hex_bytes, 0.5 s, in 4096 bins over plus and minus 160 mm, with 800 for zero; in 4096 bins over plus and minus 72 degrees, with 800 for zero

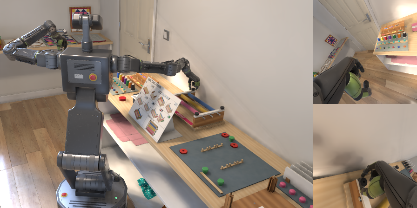R 338 931 2200, 0 100 0, 96 0 -28, 17, tips 8 24 125, 23 67 126, 7 45 69, -10 42 62, -22 41 56. L -639 689 2199, 1 100 0, -30 0 -96, 16, tips 17 -26 107, 17 -69 108, 6 -44 74, -10 -40 66, -22 -39 60. Base. Camera 1857, 3 44 90, 100 -6 0

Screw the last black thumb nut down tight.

800800800800800800FFF8468847FD7DF7737E7800800800800800800800800800800800800800800800D64800800800800800800800800800800800800800800800800800800
